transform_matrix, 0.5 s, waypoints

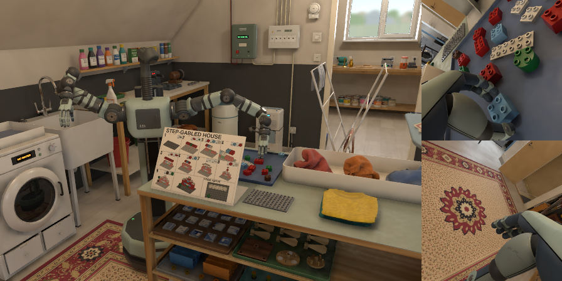R 435 -355 291, 0 0 -100, 100 0 0, 81, tips 13 -10 103, 18 89 104, 3 90 105, -11 90 102. L 369 638 25, -1 0 -100, -95 30 1, 44, tips 12 -11 105, 20 -67 105, 5 -67 105, -8 -34 55. Base. Camera 2085 174 701, -94 10 -31, 11 99 -2
right matrix: 0.000 1.000 -0.002 0.435 1.000 0.000 -0.002 -0.355 -0.002 -0.002 -1.000 0.291; gripper: 0.081; thumb: 0.013 -0.010 0.103; index: 0.018 0.089 0.104; middle: 0.003 0.090 0.105; ring: -0.011 0.090 0.102
left matrix: -0.303 -0.953 -0.015 0.369 -0.953 0.303 0.000 0.638 0.004 0.014 -1.000 0.025; gripper: 0.044; thumb: 0.012 -0.011 0.105; index: 0.020 -0.067 0.105; middle: 0.005 -0.067 0.105; ring: -0.008 -0.034 0.055
base: 0.000 0.000 0.000

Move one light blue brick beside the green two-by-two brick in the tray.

right matrix: -0.001 1.000 -0.002 0.435 1.000 0.001 -0.002 -0.354 -0.002 -0.002 -1.000 0.291
left matrix: -0.312 -0.950 -0.009 0.368 -0.950 0.312 -0.005 0.638 0.007 0.007 -1.000 0.025; gripper: 0.031; thumb: 0.012 -0.018 0.105; index: 0.020 -0.060 0.105; middle: 0.005 -0.061 0.105
base: 0.000 0.000 -0.001
